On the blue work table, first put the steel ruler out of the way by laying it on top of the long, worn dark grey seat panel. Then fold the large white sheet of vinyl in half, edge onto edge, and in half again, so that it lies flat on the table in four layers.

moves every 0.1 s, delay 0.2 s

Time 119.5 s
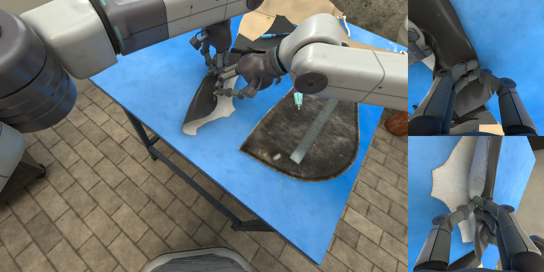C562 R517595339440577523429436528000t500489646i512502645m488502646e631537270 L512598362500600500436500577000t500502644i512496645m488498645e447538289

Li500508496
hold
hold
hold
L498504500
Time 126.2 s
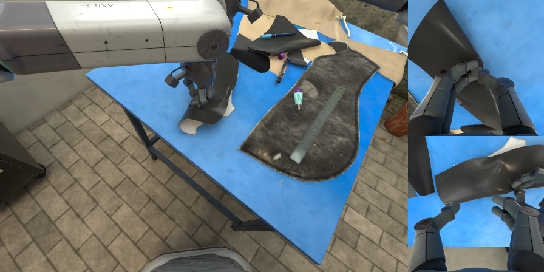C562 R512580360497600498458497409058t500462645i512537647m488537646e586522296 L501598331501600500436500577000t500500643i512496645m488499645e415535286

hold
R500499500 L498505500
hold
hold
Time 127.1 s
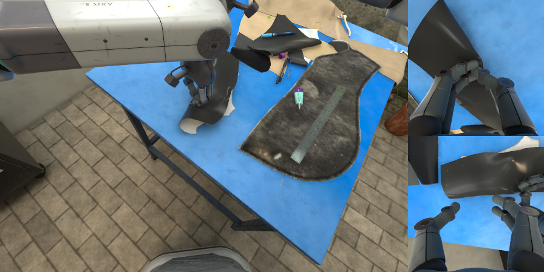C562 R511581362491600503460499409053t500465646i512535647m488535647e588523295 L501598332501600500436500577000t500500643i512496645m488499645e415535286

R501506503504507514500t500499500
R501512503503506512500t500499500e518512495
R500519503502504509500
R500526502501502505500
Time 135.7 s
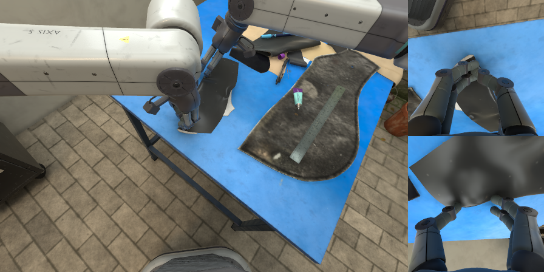C562 R511597365468594512450494414054t500463646i512534647m488534647e601534292 L492597315501600500436500577000t500499643i512497645m488500645e401534281

R497456488t500511500 L489455493e491482492
R493469474499498496500t500506500i500494500m500495500 L476463489e479488486
R489484460498496492500t500505500i500495500m500495500 L463473486e469493480
R486497452497496491500i500495500m500495500 L455481483t500497498i500503499m500503498e463497475
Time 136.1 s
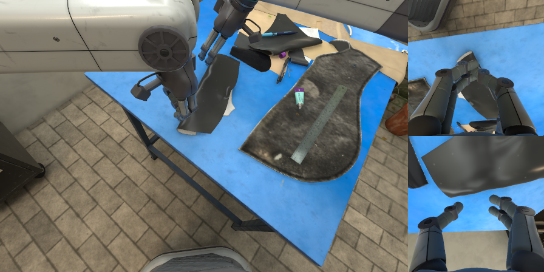C562 R510582362468594513450495414042t500471646i512530647m488530647e602527290 L489582313501600501436500577000t500499643i512496645m488500645e396526277

R486500451497497491500t500512497i500493498m500493498 L453484483t500501499i500499500m500500499
R488501451497497492500t500501500i500498500m500498500e492493502 L453485482t500504501i500497501m500497501
R488501451497496492500t500498500e490490502 L454484482
R488500450497496492500e487490503 L455485482t500503501
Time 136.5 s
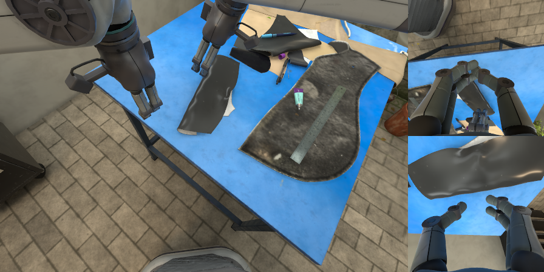C562 R504581338482598507455498411027t500479645i512523646m488523646e601522290 L467573305501600501436500577000t500501643i512495645m488499645e379525264

R487501450497496492500e485492504 L459486484
R488503454497496492500e482493505 L470490488t500503500m500498501
R490506458497496492500e481493505 L479492492m500497501
R494511474498497494500e484500506 L490496496
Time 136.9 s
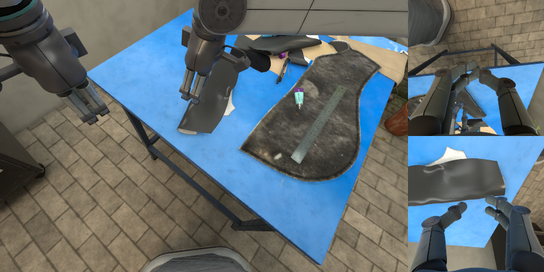C562 R499582320492600503459499409033t500475645i512525647m488525647e596517291 L451568299501600501436500577000t500502643i512495645m488499645e367526250

R498514490499499496500 Lt500503501
R501511497 Lt500503501
Lm500496502
Lt500504500m500495501
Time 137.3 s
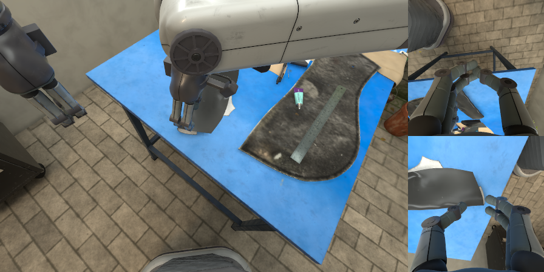C562 R497587310501600500462500407033t500474645i512525647m488525647e592517292 L447566298501600501436500577000t500503643i512494646m488499645e365526247

hold
Lm500495502
Lm500494502
R501500500 L501500500t500503501
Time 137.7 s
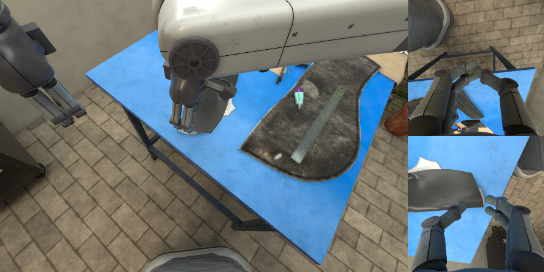C562 R497586310500600500462500407033t500474645i512525647m488525647e592517293 L447566298501600501436500577000t500504642i512494646m488499644e365526248

R502500500 Lm500497501
Lt500495498i500505498m500504498
Lt500507502i500500501m500498501
L501499499t500505503i500501501m500499501
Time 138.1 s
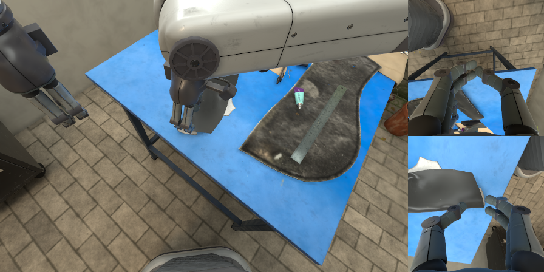C562 R498587310500600500462500407033t500474645i512525647m488525647e592517292 L447566298501600501436500577000t500506642i512494646m488494646e366526248

Lt500504503m500499501
R500504499 Lm500501500
R500512498500499500500 Lt500498500i500501500
R501518498 Lt500497500
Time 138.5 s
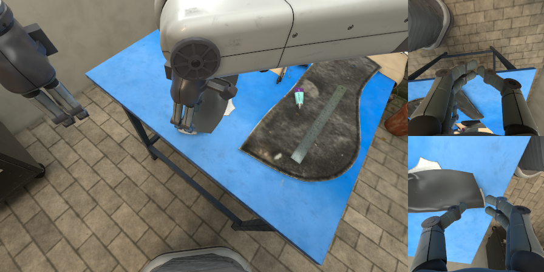C562 R497588310500600500462500407033t500474645i512525647m488525647e592517293 L447566298501600501436500577000t500510645i512495647m488494647e366526248

R501519498 Lt500497500m500501500
R501516498 Lt500499500
R501513498 Lt500495498i500506498m500506498
R501508498e498503501 Lt500489494i500511495m500511495
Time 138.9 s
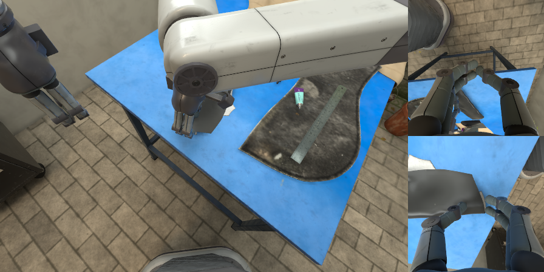C562 R497595310500600500463500407033t500474645i512525647m488525647e592521294 L447567298501600500436500577000t500507645i512495647m488495647e366526248

R501503499 Lt500485492i500513494m500513494
Lt500492496i500507497m500507497
R501501499499500500500 L501500500t500499500i500501500m500501500
Lt500502500i500499500m500499500
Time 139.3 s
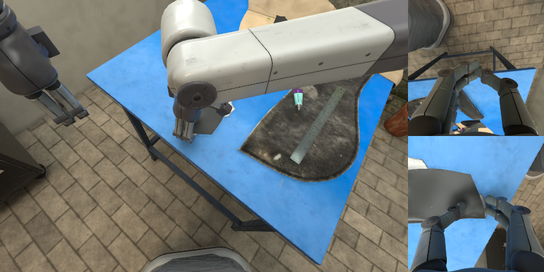C562 R497599311500600501463501407033t500474645i512525647m488525647e591522295 L447568298501600501436500577000t500505643i512499645m488499645e365527248

Rt500500501 Lt500501500
Rt500504501i500495500m500495500
Lt500499500
Rt500505500i500494500m500495500 Lt500498500i500501500m500501500
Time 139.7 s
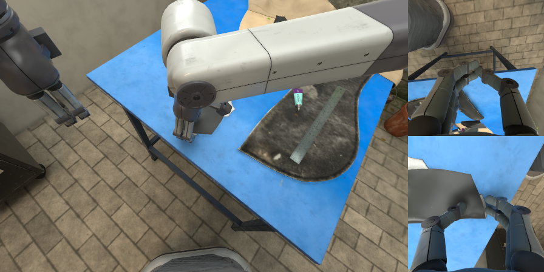C562 R497598310500600501463501407033t500475645i512524647m488524647e591522295 L447568299501600500436500577000t500507644i512498646m488497646e366526248

Rt500500499i500494500m500495500
Ri500495500m500495500 Lt500499500
Rt500499500i500494500m500495500
Ri500495500m500495500
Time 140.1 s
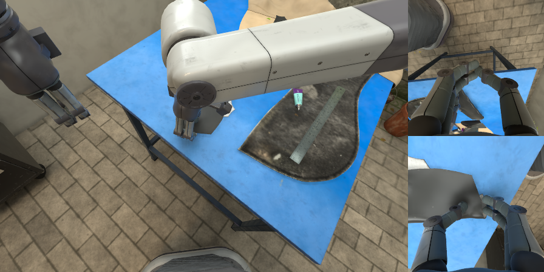C562 R497598310500600501463501407025t500475645i512517647m488518647e591522295 L447568299501600500436500577000t500506644i512497646m488497646e366526248

Rt500499500i500495500m500495500
R501502499i500494500m500495500
Ri500494500m500495500
Ri500495500m500495500
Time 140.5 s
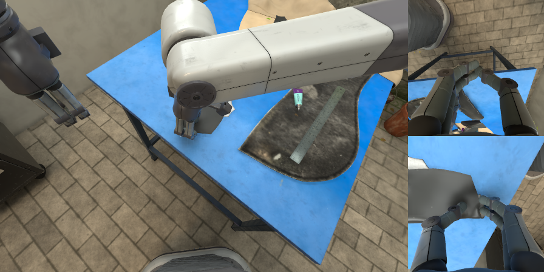C562 R497598310500600500463501407021t500475645i512512647m488514647e591522295 L447567299501600501436500577000t500506644i512497646m488497646e366526248

R501501500t500499501i500494500m500495500
Ri500494500m500494500
R501502500i500494500m500494500
Ri500494499m500494499
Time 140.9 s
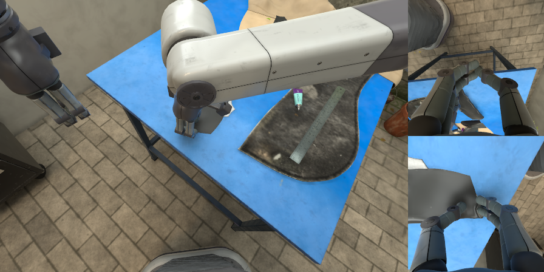C562 R497598310500600500463500407017t500473645i512506647m488508647e591522295 L447568299501600501436500577000t500506644i512497646m488497646e366526249

R501502500m500493499
Rt500504499m500496498
R502501500t500508498i500494497m500495497
Rt500510498i500493497m500494497
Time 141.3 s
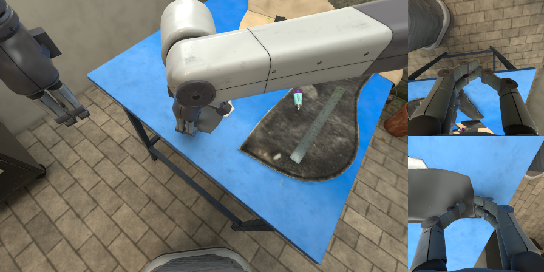C562 R497598310500600500463500407014t500473646i512503647m488504647e591522295 L447568299501600501436500577000t500506644i512497646m488497646e366527249

R501501499i500493497
Rt500507498
Rt500505498i500496498m500497499
Rt500504499i500496499m500497499
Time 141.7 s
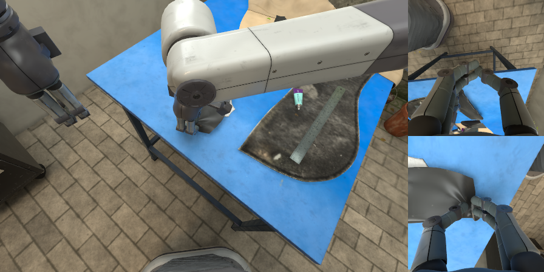C562 R497598310500600500463500407003t500479645i512499645m488500645e591522295 L447567299501600500436500577000t500506644i512497646m488497646e366526248

hold
hold
Rt500504499m500497499
hold
Rt500508498i500493497m500494498
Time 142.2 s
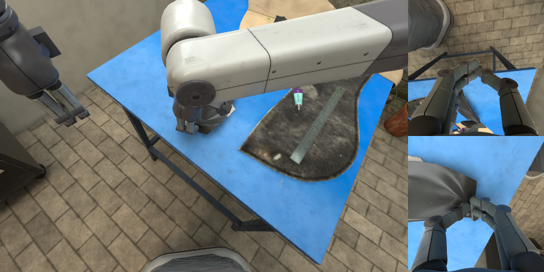C562 R497598310500600500463500407000t500481644i512497645m488499645e591522295 L447567299501600501436500577000t500506644i512497646m488497646e366526248

Rt500513496i500490495m500491496
Rt500513495m500490495
R501501499t500513495
hold
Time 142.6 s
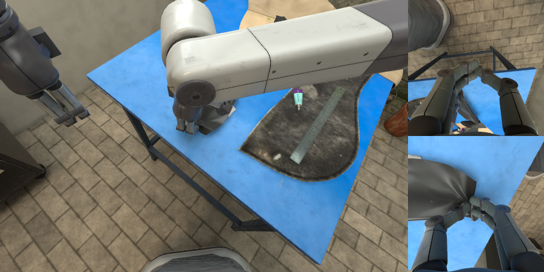C562 R497598310500600500463500407000t500482644i512497645m488497644e591522295 L447567299501600501436500577000t500506644i512497646m488497646e366526248

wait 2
R502490502498500501500 L509498505501500499500
R504478506497500502500 L518498513502500498500
R507468512496501502500i500491495 L528498521503500498500
R509462519495501502500 L536498527505500498500
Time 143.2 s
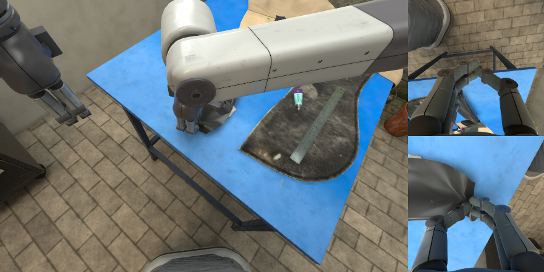C562 R498594311499600498463498407000t500484643i512496645m488496644e593522294 L451567301502600502436500577000t500506644i512497646m488497646e368526251

R512465526495500502500e503495497 L540499530505500497500e527496532
R514471532495500502500e501497499 L541499531505500497500e530496531
R515477535495500502500e498501501 L540498530506500497500e529498528
R516482538495501502500e496504503 L538498528505499497500e529500525
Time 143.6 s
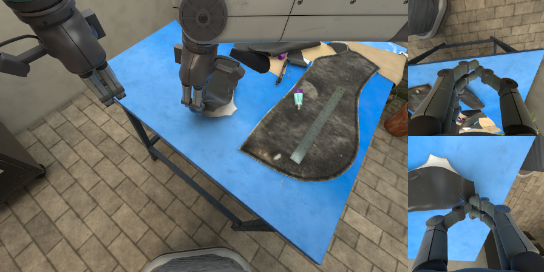C562 R502581320496600491463491408000t500484643i512496645m488496644e595519292 L465567312506600507436498577000t500506644i512497646m488497646e379524264

R517489538495501502500e493506505 L528498521504499497500e522500517
R517494540496500501500e489508506 L519498514503500498500e515502512
R517501540496500501500e485511508 L509499506e508503507
R516506539496500502500e483513509 L502499501501500499500
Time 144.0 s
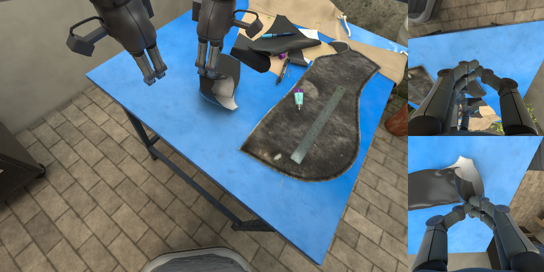C562 R510575339493598483463481409000t500484643i512496645m488496644e593520293 L480566324509599514435496576000t500506644i512497646m488497646e389523272

R516512538496501502500e481515509
R515519535495501502500e476517510
R513526531495500502500 L500499499
R511531525495500502500
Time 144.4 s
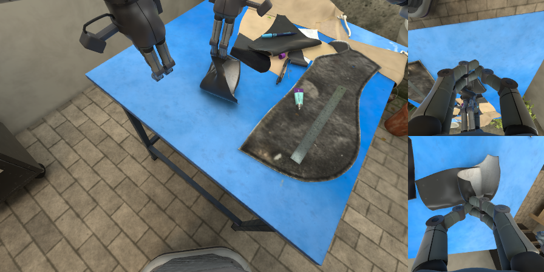C562 R517580356489596475463473411000t500484643i512496645m488496644e586526296 L481566324510598514435496576000t500506644i512497646m488497646e389523272

R507528514496501501500
R504521507497501501500
R502509502
hold
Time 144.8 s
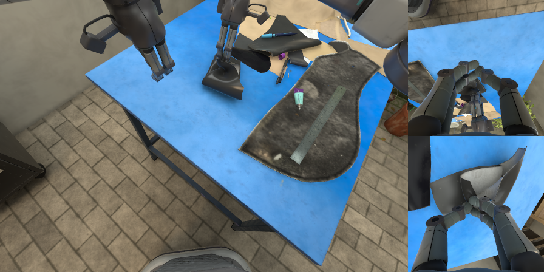C562 R520592364487594468463465414000t500484643i512496645m488496644e579534299 L481567324510598514435496576000t500506644i512497646m488497646e389523272

R500499498
hold
hold
hold
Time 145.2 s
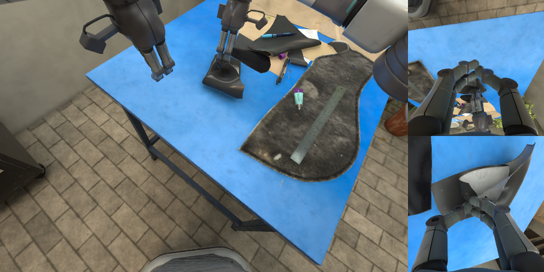C562 R520593364487594468463466414000t500484643i512496645m488496644e579534299 L481567324510598514435496576000t500506644i512497646m488497646e389523272

R500498498 L500498498
R500497497
hold
L500498499
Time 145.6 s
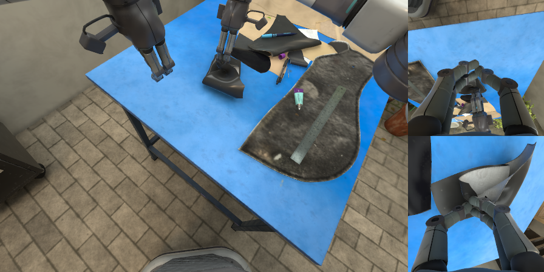C562 R520593364487594468463466414000t500484643i512496645m488496644e579534299 L480566324510598514435496576000t500506644i512497646m488497646e389523272

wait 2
R501499504
R502499509
R503499510
R503498509
